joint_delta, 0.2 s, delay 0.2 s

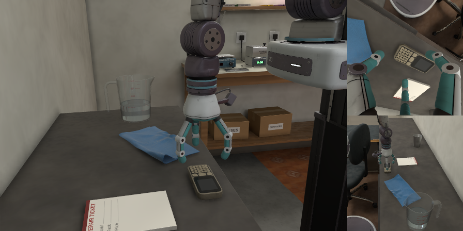R joints -21 56 117 7 -68, 363 115 59, 1 0 -100, 2 100 0, 86, tips 0 -50 123, 43 25 123, -43 25 123. Torso joints 767. Camera 504 660 318, -15 -94 -31, -99 16 -2

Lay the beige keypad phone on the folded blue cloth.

R497570458473508489t500504500i497498500m502499500
